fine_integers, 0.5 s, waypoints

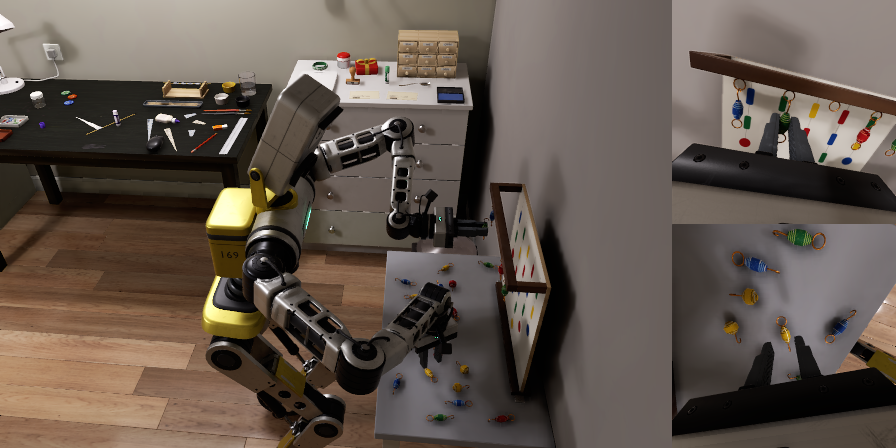R 430 -174 60, 3 0 -100, -85 -52 -3, 30. L 544 48 303, 100 -1 0, -1 -100 0, 14. Base. Camera 333 -1134 1205, -10 79 -61, 99 11 -3
42973,-17362,5991,-27259,15317,-468,3011,54371,4807,30265,22143,-31,22161,1416,0,0,0

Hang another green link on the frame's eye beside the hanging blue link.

42862,-17320,5564,-27781,14704,-13,3011,54350,4808,30261,22138,-16,22156,963,-16,0,-3
